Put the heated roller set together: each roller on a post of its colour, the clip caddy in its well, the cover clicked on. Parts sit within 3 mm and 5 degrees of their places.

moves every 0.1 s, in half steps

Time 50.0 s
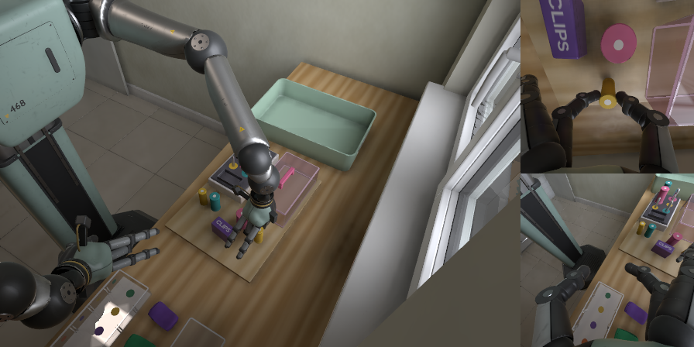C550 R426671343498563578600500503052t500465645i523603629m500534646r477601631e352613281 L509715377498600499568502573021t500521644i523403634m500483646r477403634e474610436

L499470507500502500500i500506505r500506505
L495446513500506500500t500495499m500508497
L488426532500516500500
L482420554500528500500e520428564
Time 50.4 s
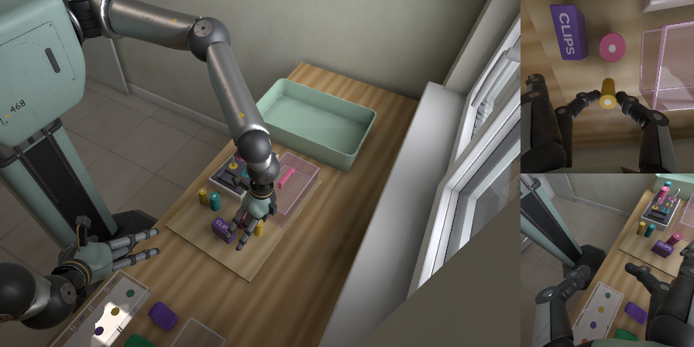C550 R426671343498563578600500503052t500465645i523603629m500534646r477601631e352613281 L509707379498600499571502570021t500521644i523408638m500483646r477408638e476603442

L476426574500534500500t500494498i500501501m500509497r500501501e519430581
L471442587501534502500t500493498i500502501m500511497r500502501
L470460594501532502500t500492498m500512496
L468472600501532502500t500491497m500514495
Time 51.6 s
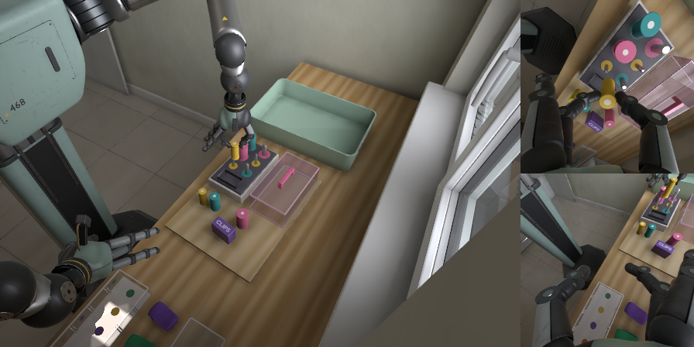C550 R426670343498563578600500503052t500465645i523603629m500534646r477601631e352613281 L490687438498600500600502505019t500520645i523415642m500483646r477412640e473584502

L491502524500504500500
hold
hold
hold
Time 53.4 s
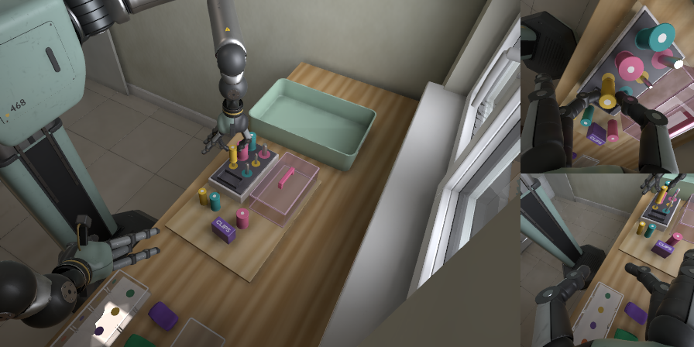C550 R426670343498563578600500503052t500465645i523603629m500534646r477601631e352613281 L489697441498600500600502503019t500520645i523414642m500483646r477412640e473591505

L498528501e506524495
L499528503e505528498
L499524503e505524496
L498512501e503514497
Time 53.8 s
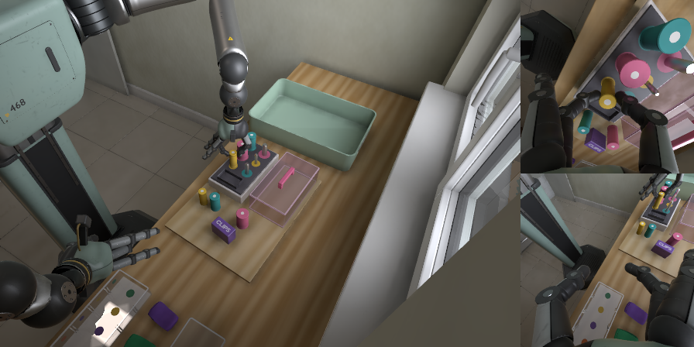C550 R426670343498563578600500503052t500465645i523603629m500534646r477601631e352613281 L489702442498600500600502503019t500520645i523414642m500483646r477412640e474596505

hold
hold
hold
Lt500495498i500499499m500508497
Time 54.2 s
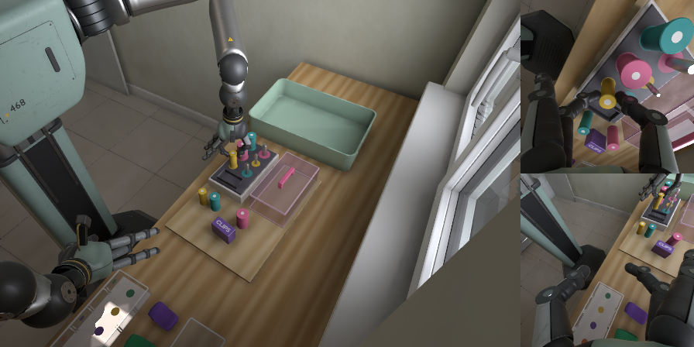C550 R426670343498563578600500503052t500465645i523603629m500534646r477601631e352613281 L489703442498600500600502503019t500520645i523414642m500483646r477412640e474596505

L498496501t500499500i500499500m500501500
Lt500501500m500499500
Lt500501500
Lt500501500m500500499
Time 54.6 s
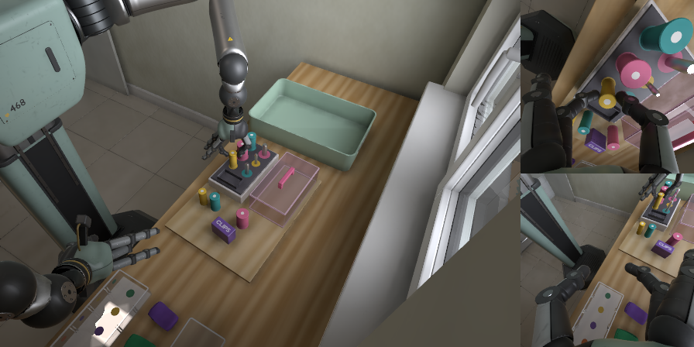C550 R426670343498563578600500503052t500465645i523603629m500534646r477601631e352613281 L489703442498600500600502503023t500522645i523414642m500481647r477412640e474596505

L498494501t500501500m500499500
L499484503t500505500m500495500r500498499
L499474498500498500500t500509500i500491494m500491500r500494495
L491466480500496500500t500511500i500489492m500489500r500494496
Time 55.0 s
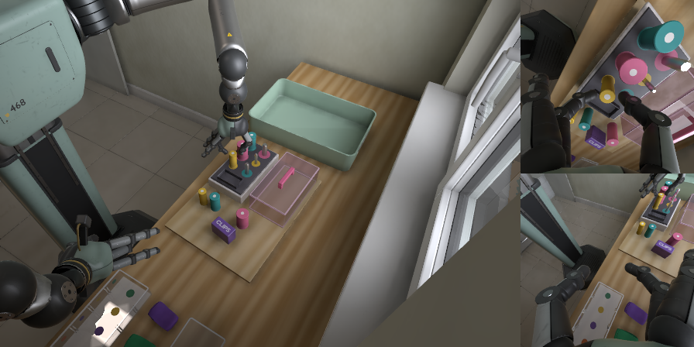C550 R426670343498563578600500503052t500465645i523603629m500534646r477601631e352613281 L489699441498600500600502504034t500527645i523409639m500475646r477409639e474595506

L483464457500490500500t500512500i500488490m500488500r500492494
L475482434500480500500t500510500i500492493m500489500r500490492
L471502419502470499500i500492494
L468518414502466499500i500494495e526510410
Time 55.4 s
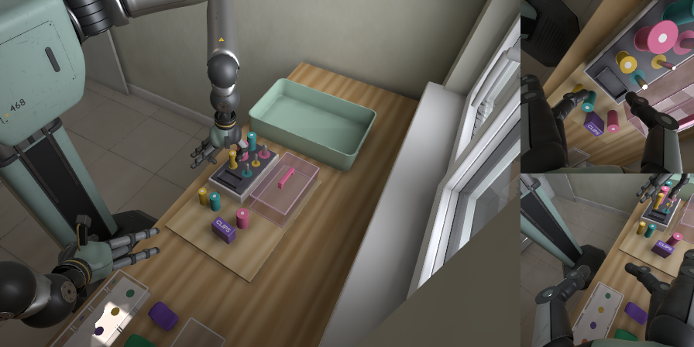C550 R426670343498563578600500503052t500465645i523603629m500534646r477601631e352613282 L483697426498600500598502521056t500538645i523401633m500464646r477399631e477594495

L467524412500466500500e521514410
L470526419498468501500i500497497r500499499e514520419
L472528427498470501500i500498498r500499499e509524422
L479526448500480500500
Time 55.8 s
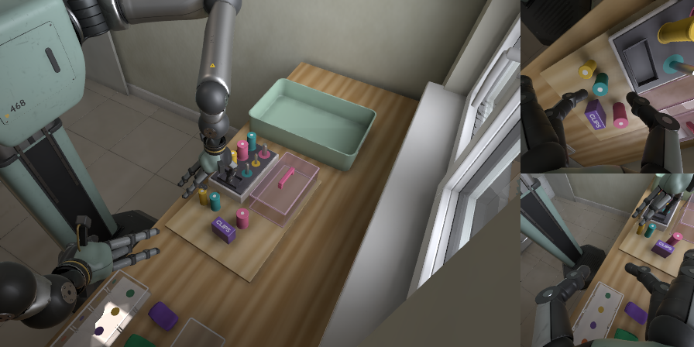C550 R426670343498563578600500503052t500465645i523603629m500534646r477601631e352613281 L477703408498600500590502543058t500539645i523398629m500463646r477398629e481597477

L485524465499490498500
L493514485
hold
L499498503498500501500
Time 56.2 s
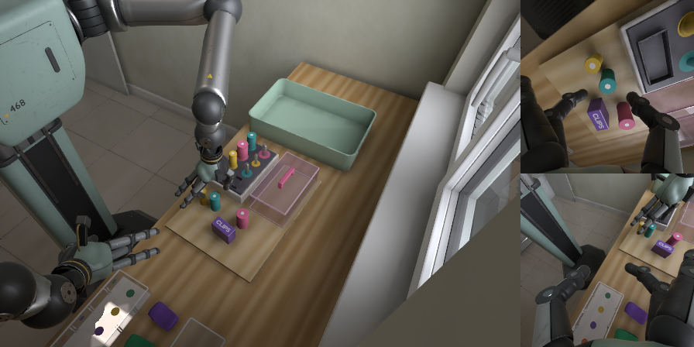C550 R426670343498563578600500503052t500465645i523603629m500534646r477601631e352613281 L476706405498600499589502546058t500539645i523397629m500463646r477397629e481600471

hold
L497500503t500498499m500502500
L498510505t500495499m500505500
L499522507t500491500m500508500
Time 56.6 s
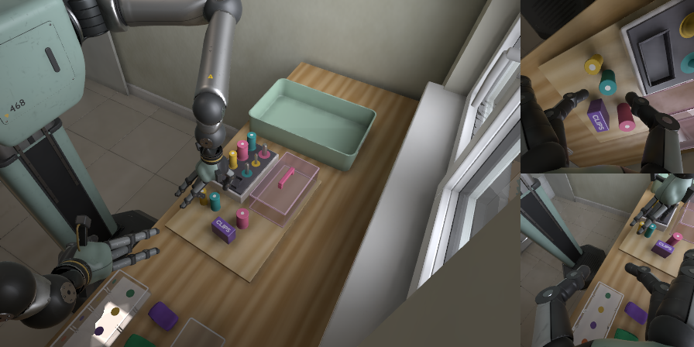C550 R426670343498563578600500503052t500465645i523603629m500534646r477601631e352613281 L476706405498600499589502546055t500537645i523397629m500464646r477397629e481601472

L499528507t500489500m500511500
L498528505t500489500m500512500
L499528503t500488500m500512500
L497524503t500497499i500501501m500504499r500501501
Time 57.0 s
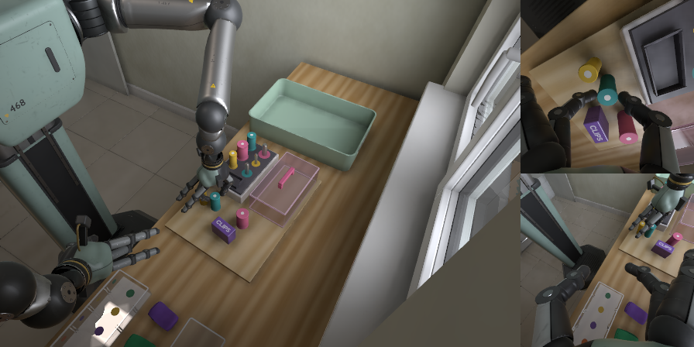C550 R426670343498563578600500503052t500465645i523603629m500534646r477601631e352613281 L476714406498600499589502546029t500524645i523397629m500478647r477397629e481605471

L497514503t500494499i500504504m500508498r500504503
Lt500491497i500506505m500514495r500506505
Lt500490497i500506505m500515495r500506505
Lt500489497i500506505m500515495r500506505
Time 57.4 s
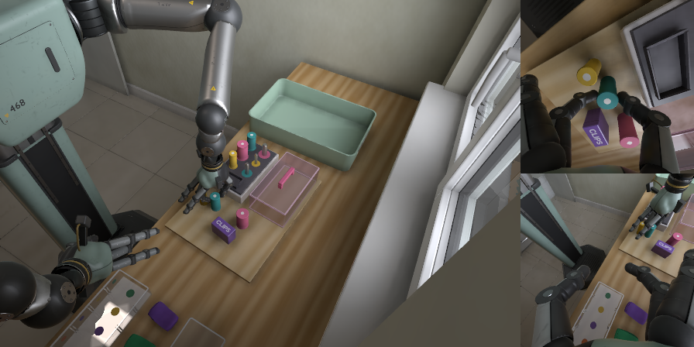C550 R426670343498563578600500503052t500465645i523603629m500534646r477601631e352613281 L476715406498600499589502546026t500523644i523403634m500479646r477403634e481606471

Li500506505r500506505
L501494502i500507505r500507505
L502476504r500507504
L505452506
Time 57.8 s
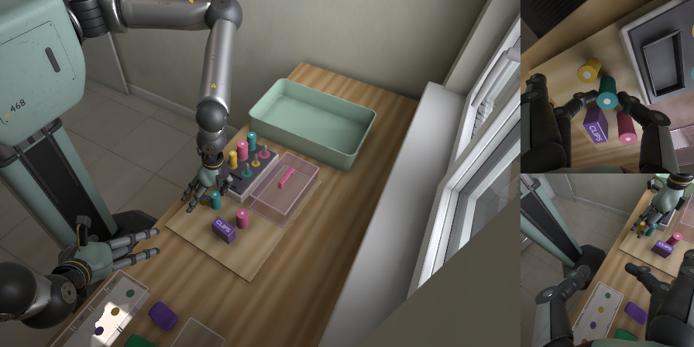C550 R426671343498563578600500503052t500465645i523603629m500534646r477601631e352613281 L476712407498600499589502546026t500523644i523410639m500479646r477412640e481605472

L515432519i500504502r500505503
L528420533i500505503r500507504e495450544
L540428546e493456553
L549438555i500505503e490464557
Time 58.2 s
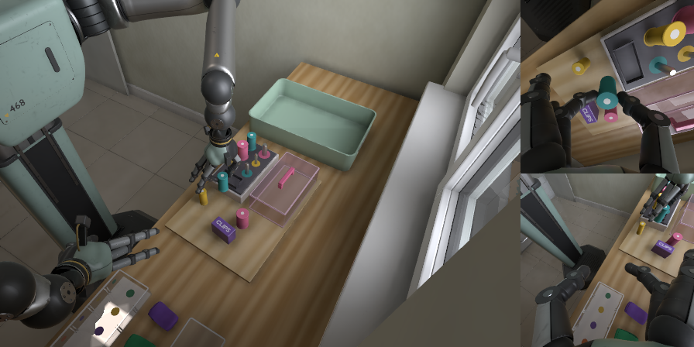C550 R426670343498563578600500503052t500465645i523603629m500534646r477601631e352613281 L483696414498600499589502546026t500523644i523415642m500479646r477418644e480596481

L556450563e488472556
L558458566i500502501r500502501e486476552
L556464563e486482548
L550472559
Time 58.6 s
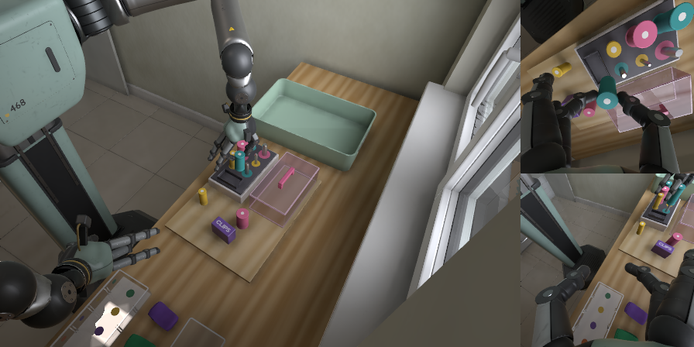C550 R426670343498563578600500503052t500465645i523603629m500534646r477601631e352613281 L495688426498600499589503546026t500523644i523418644m500479646r477420644e477590494

L537488545
L526500530i500501500r500501500
L511504515
hold
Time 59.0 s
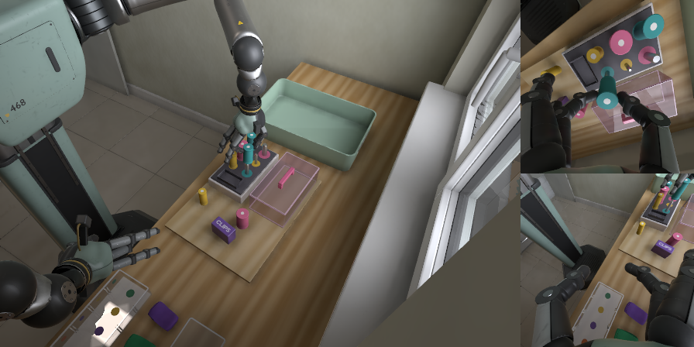C550 R426670343498563578600500503052t500465645i523603629m500534646r477601631e352613281 L501687433498600499589503546026t500523644i523419644m500479646r477421645e476590498

Li500503501r500501500
L498498501
L498500501
L496510500
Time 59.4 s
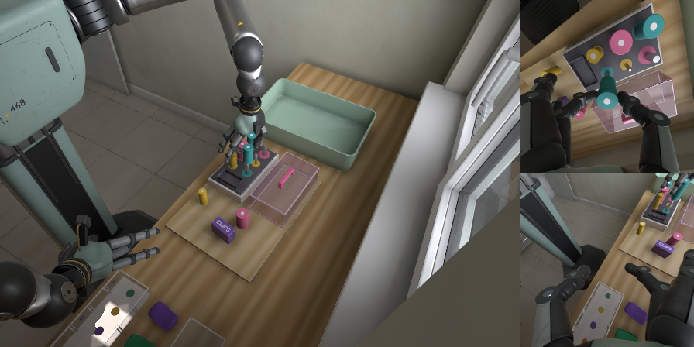C550 R426670343498563578600500503052t500465645i523603629m500534646r477601631e352613281 L501687433498600499589502546026t500523644i523421645m500479646r477422645e476590498

L494520501
L495526502
L496528502
L496528502
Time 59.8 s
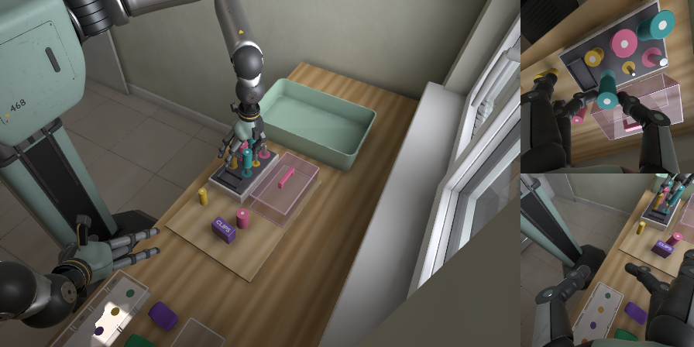C550 R426670343498563578600500503052t500465645i523603629m500534646r477601631e352613281 L500694433498600499589502546026t500523644i523421645m500479646r477422645e476593498

L496528502
L496528502
L498528501
L499526503
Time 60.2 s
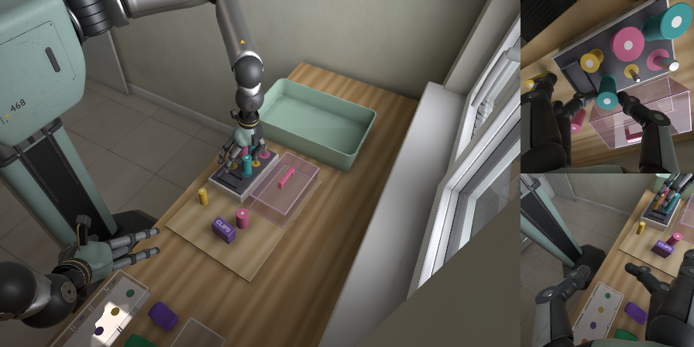C550 R426670343498563578600500503052t500465645i523603629m500534646r477601631e352613281 L500700433498600499589502546026t500523644i523421645m500479646r477422645e477596497

L498522501
L496512502
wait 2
Lt500492498m500511497
Lt500497499m500504499
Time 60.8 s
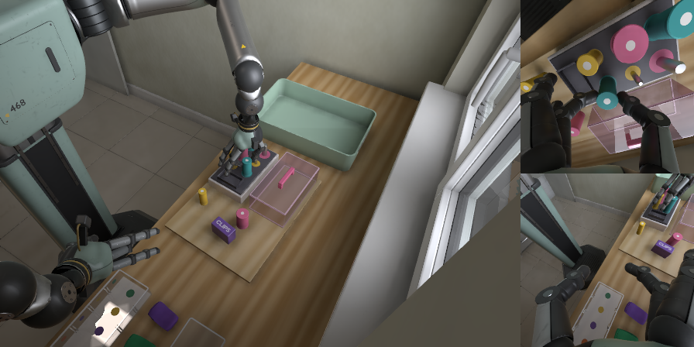C550 R426670343498563578600500503052t500465645i523603629m500534646r477601631e352613281 L500703433498600499589502546026t500523645i523421645m500479646r477422645e477598496

Lt500501500m500499500
L498496501
Lt500501500
L498492501t500501500m500499500
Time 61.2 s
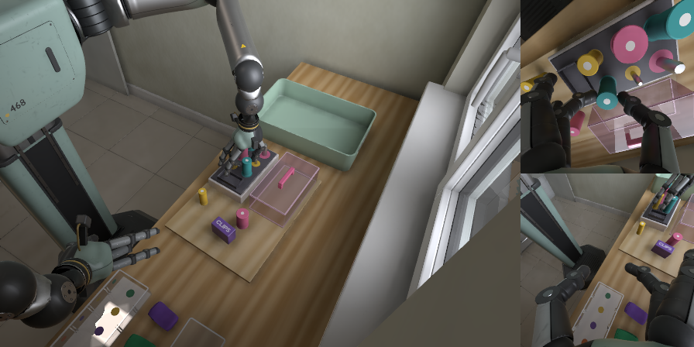C550 R426670343498563578600500503052t500465645i523603629m500534646r477601631e352613281 L500702434498600499589502546029t500525645i523421645m500477646r477422645e477598496

L498484501t500503500m500497500
L495474498t500508500i500492496m500492500r500492496
L479464487500498500500t500510500i500486492m500490500r500486493
L458460475500492500500t500509500i500486492m500491500r500486492e500476491
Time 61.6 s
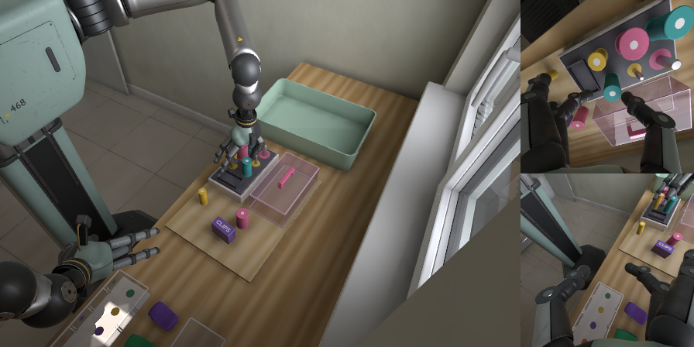C550 R426670343498563578600500503052t500465645i523603629m500534646r477601631e352613281 L497696431498600499588502547044t500532645i523412640m500469646r477413640e477596497

L433472458500484500500i500487491r500484490
L415492446500476500500i500489492r500488491
L408508440500472500500i500491493r500491493
L411518443500474500500
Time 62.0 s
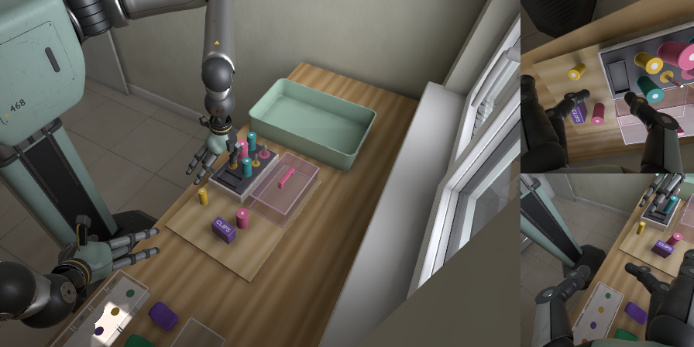C550 R426670343498563578600500503052t500465645i523603629m500534646r477601631e352613281 L479695420499600498579502562052t500536645i523400631m500466646r477399631e479595490

L418530449500474500500e514520437
L428538456498476501500i500498499e510524439
L450540472499484503500r500499499
L475536487
